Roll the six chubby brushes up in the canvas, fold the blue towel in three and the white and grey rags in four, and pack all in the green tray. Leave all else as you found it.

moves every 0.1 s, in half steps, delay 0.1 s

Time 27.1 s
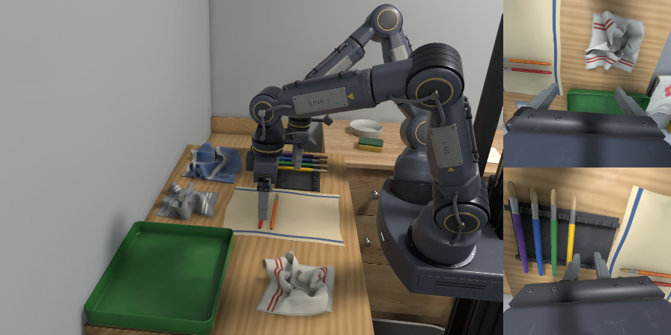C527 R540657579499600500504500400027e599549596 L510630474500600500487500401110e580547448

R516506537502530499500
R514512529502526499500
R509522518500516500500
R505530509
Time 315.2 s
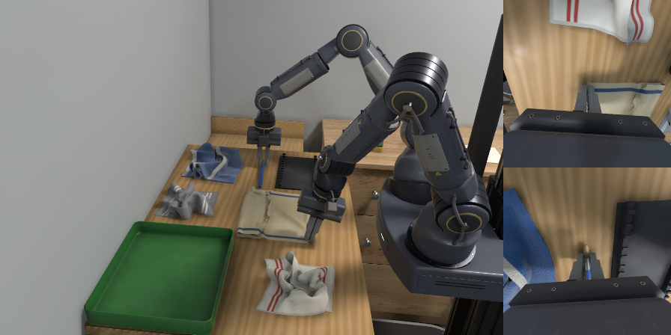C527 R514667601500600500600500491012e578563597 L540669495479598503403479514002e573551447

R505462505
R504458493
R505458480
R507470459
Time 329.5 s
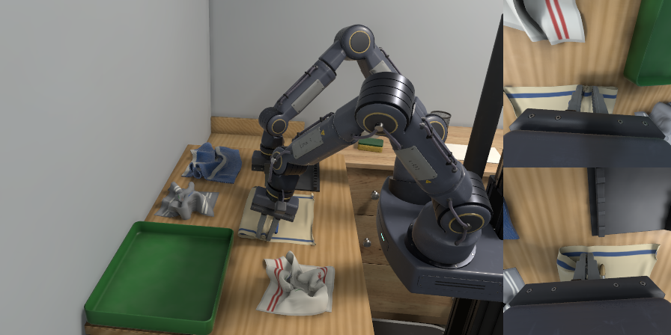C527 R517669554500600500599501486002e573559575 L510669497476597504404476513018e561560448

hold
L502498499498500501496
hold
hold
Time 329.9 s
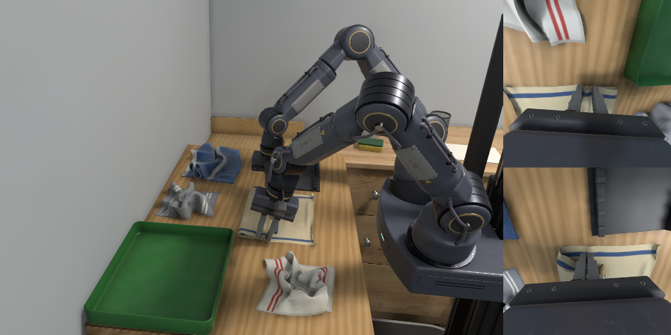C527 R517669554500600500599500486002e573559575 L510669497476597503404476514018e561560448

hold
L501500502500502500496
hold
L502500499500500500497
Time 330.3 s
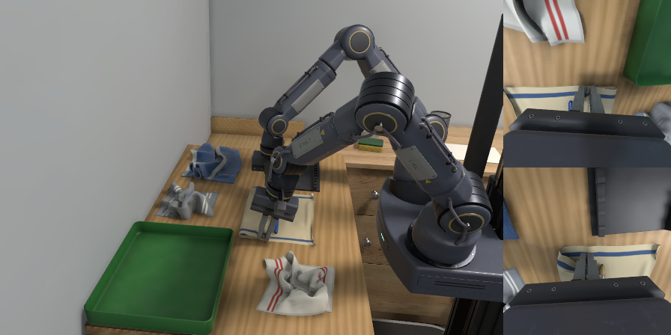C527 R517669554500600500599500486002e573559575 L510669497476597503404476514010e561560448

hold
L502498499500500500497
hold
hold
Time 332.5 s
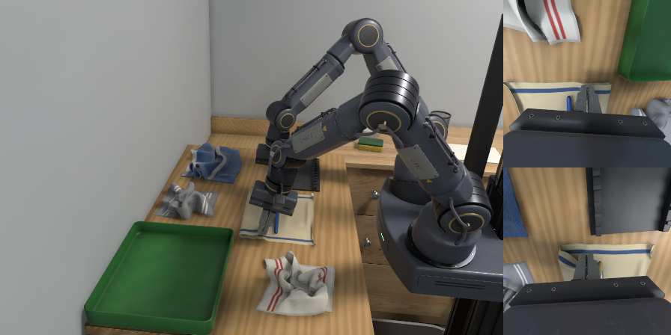C527 R518664555490600501599510486002e580554576 L509664497476597503404476514003e563559447

R505474505502502514500 L494478502
R504476505504500514500 L492478502501500502500
R503476503504498514500 L493480504
R503478503501500512500 L492482502
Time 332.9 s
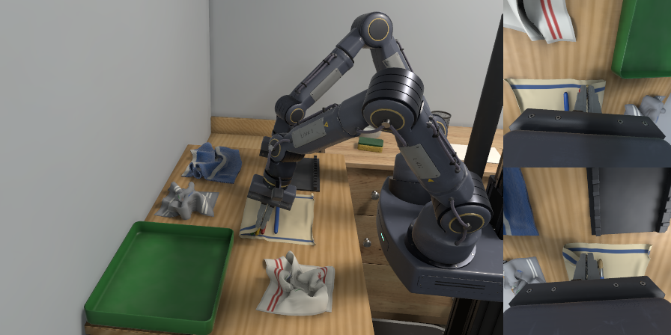C527 R519659555482598503597518486002e585550575 L508660498475597504404475514003e564558447

R503480503501500510500 L494484502
R503486503 L496488501
R503492503501500504500 L498492501501500502500
hold
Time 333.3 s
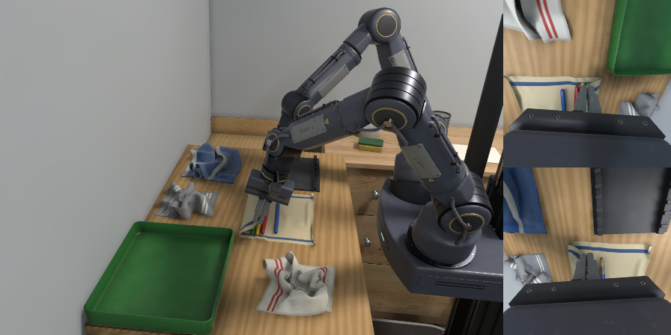C527 R519655556475597504596525486002e590548576 L506657498475597504404475514003e564557446

hold
hold
L504500501
R506500498501500502500 L506500500
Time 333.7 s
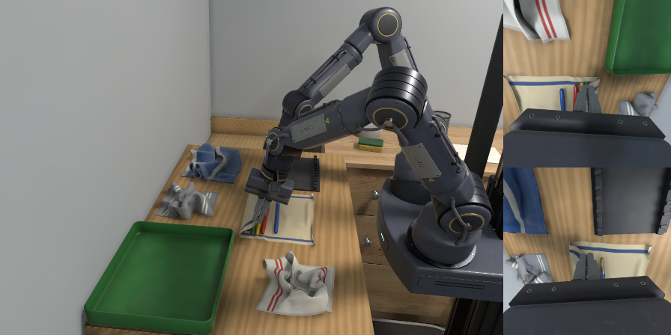C527 R519655556474597504596526486002e590548576 L506657498474597504404474514003e565557446

R510502499501500504500 L512502499499500504500
R512504499500500506500 L516504498
R514506498500500506500 L520504497502500506500
R516508498500500506500 L520504497502500508500
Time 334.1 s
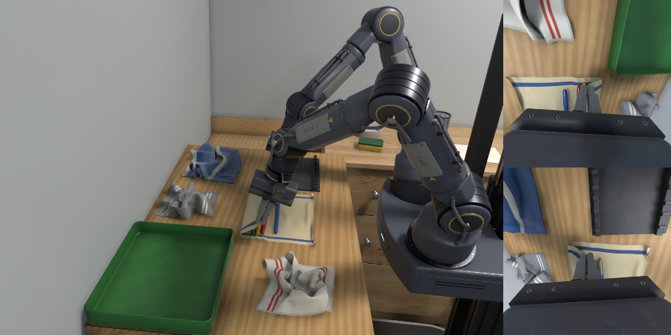C527 R521656556472596504595529486002e591547575 L508658498472596504405472514003e566556447

R516508498502500506500 L521504494500500508500
R518508497502500508500 L521506494500500506500
R516510498502500508500 L520506497502500506500
R514510498500500506500 L520506499502500506500
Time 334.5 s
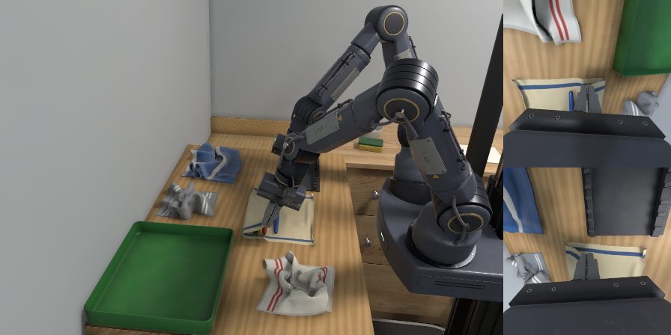C527 R524658555467594505593533487002e593546573 L512659497467594505407467514003e569554447

R512510499501500504500 L518508497
R512508499502500506500 L514508498499500504500
R510508499502500506500 L512508499500500506500
R512508499499500504500 L514508498502500506500
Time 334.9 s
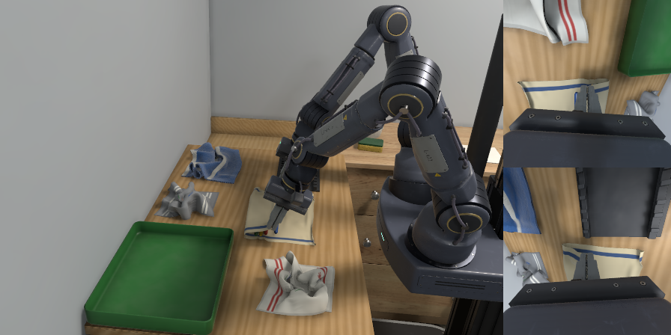C527 R526661555463593505592537487002e594545569 L516661496463593505408463513003e571552448

R510508499499500504500 L514508498501500504500e499500498
R510510499502500506500 L512508499501500504500
R510510499502500506500 L514510498500500506500
R512510499502500506500 L514508498
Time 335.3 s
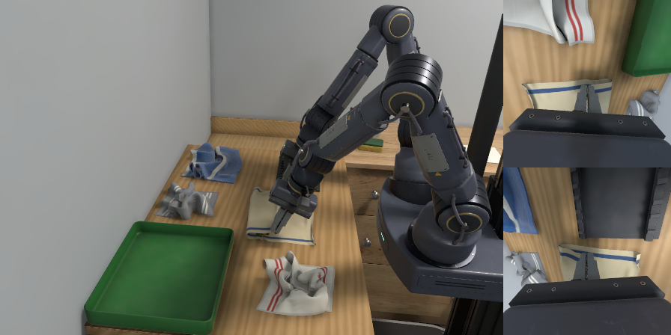C527 R528663555460592506591540487002e594545565 L518663496461592506409460513003e571552448

R510508499 L512508499501500504500
R508510500 L510510497
R506512500501502502500 L510512499501500502500
R504512501 L506510500
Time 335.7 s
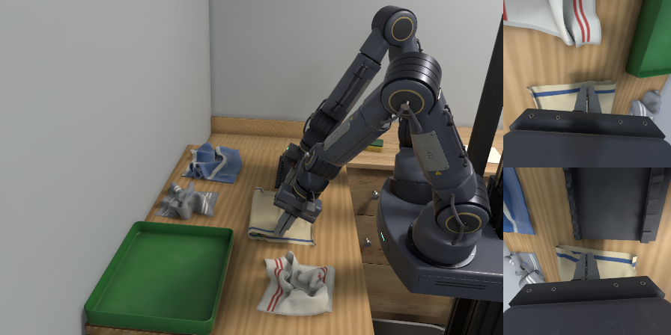C527 R530665555458591506590542487002e594545558 L520666496459591506410458513003e571552450

R502512499 L506510500
R502512499 L506510498
R498512501 L502510499
R496508501 L498508501
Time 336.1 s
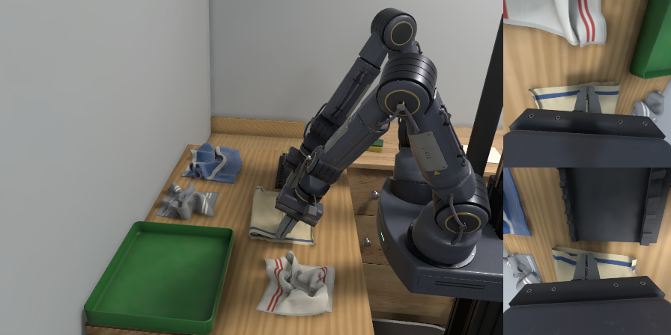C527 R530668554458591507590542487002e593546555 L521668495458591506410458513003e570552451

R490504503 L494504502
R488500503 L490500503
R488500503 L490498503
R488498503 L490498503
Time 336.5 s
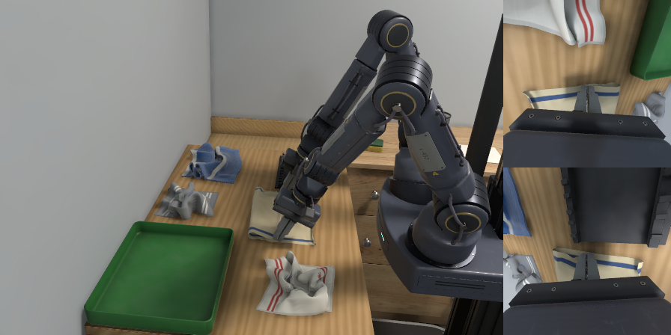C527 R527669555458591507590542487002e590547555 L519669496458591506410458513003e568554451

R488498501 L490498501
R488498501 L488498501
R488500503 L490498503
R490500503 L492500502
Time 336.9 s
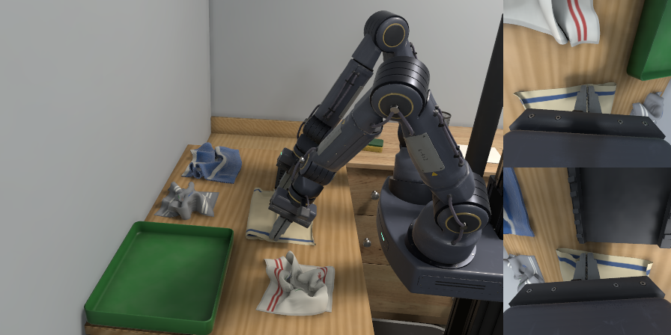C527 R524669555458591507590542487002e588548557 L516669496458591506410458513003e567554451

R494498502 L496500501
R498498501 L498498499
L500498500
hold
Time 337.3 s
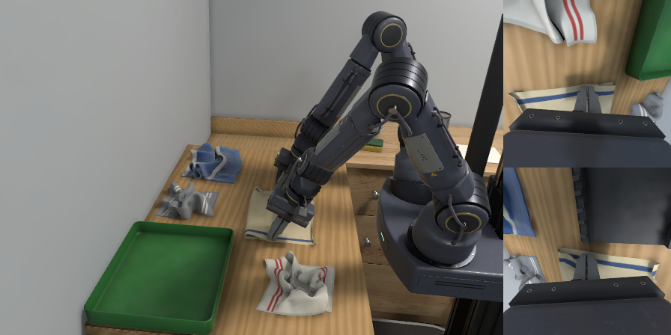C527 R523669555458591506590542487002e588548558 L515669496458591506410458513003e567555451

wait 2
R500500500 L500498500
R498500501
R496498501 L496498501
R494498502 L494498502
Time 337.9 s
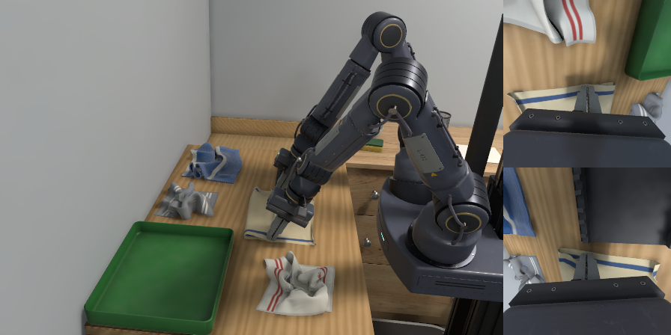C527 R523669555458591506590542487002e587549558 L515669496458591506410458513003e566555451

R492498502 L494500502
R492500502 L494500500
R492498502 L492498500
R492498502 L492498500
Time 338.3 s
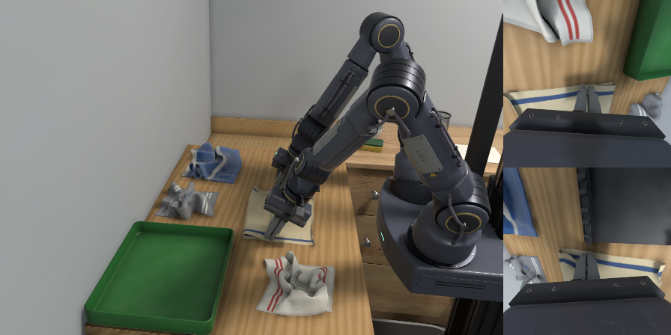C527 R521669556458591506590542487002e586549559 L513669497458591506410458513003e566555451

R490498503 L490500503
R490500503 L490500503
R490500503 L492498502
R490500503 L492498500
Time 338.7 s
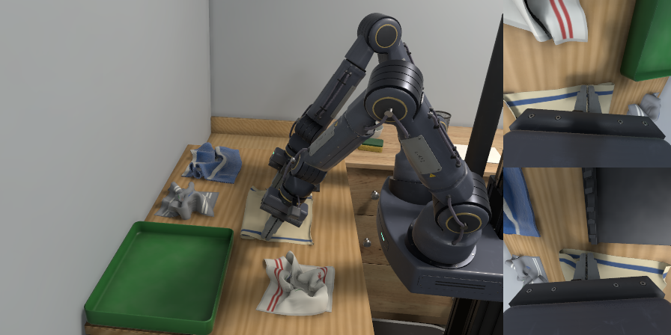C527 R519669556458591506590542487002e585550560 L511669497458591506410458513003e565556452

R490498503 L492498500
R490498503 L490500501
R490498501 L492500502
R492500502 L492498502
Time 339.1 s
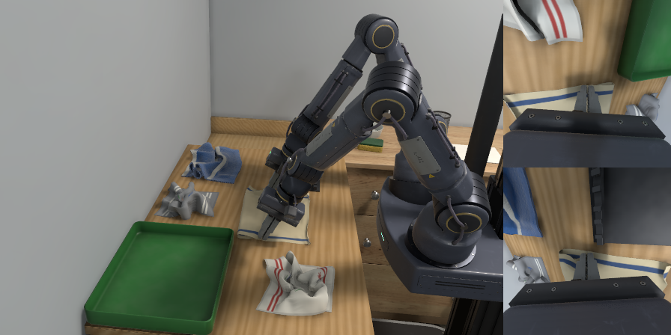C527 R517669556458591506590542487002e584550562 L509669497458591506410458513003e564557452

R492500502 L492498500
R492498502 L494500500
L496500501
R498500501
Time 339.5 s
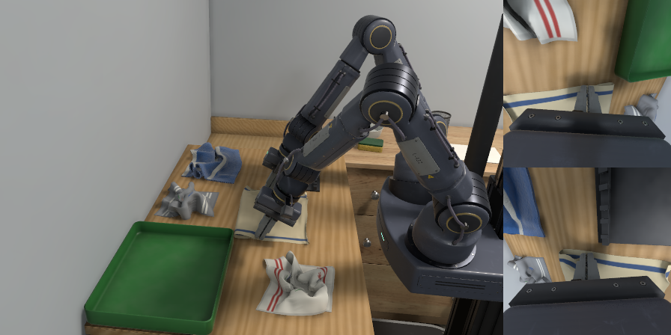C527 R515669557458591506590542487002e583551563 L507669497458591506410458513003e563557452

hold
hold
R502498501
hold
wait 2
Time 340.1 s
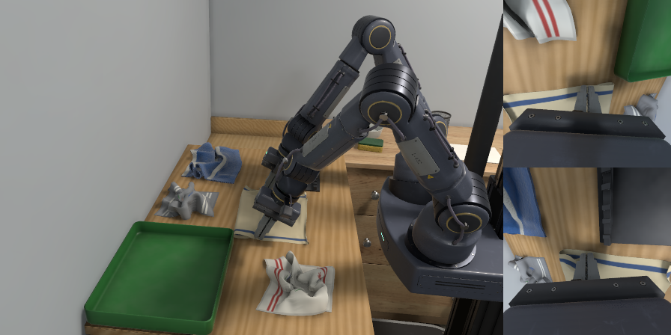C527 R514669557458591506590542487002e582551563 L507669498458591506410458513003e563557452

R502498501500500500524 L502498499500500500524
R504498501499500498500 L502498499499500498500
R506496500499500496500 L504496499499500496500
R506496498499500496500 L506496500499500496500
R508494498498500494500 L510498499498500494500
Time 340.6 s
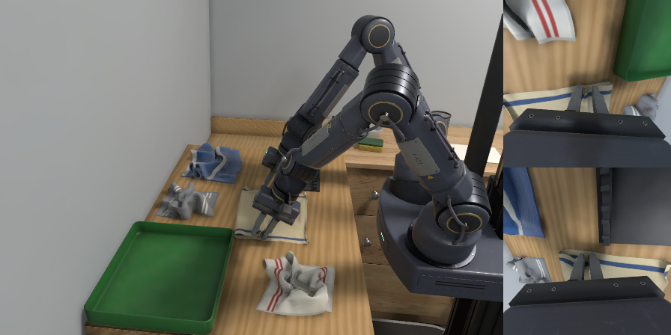C527 R515668557460591506590541487024e583551565 L507668497460591506409460513026e563557451

R510498499500500492500 L508498498498500492500
R508496500500500492500 L506496500498500492500
R508494498498500494500 L506496500500500494500
R506496500499500496500 L506496500501500496500
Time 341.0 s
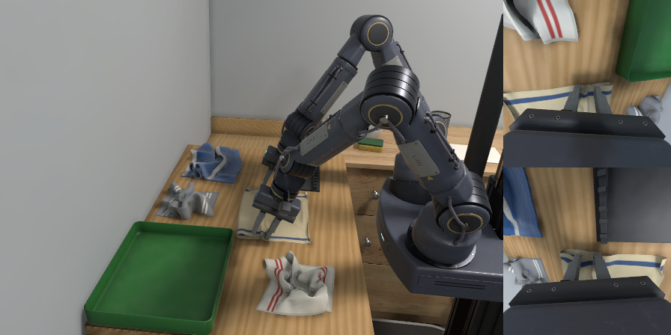C527 R516668556465593506592536487026e583551569 L508668497464593505408464513027e563558450

R506498500 L504496499
R504498499
hold
hold
R504498499499500498500 L504498501499500498500
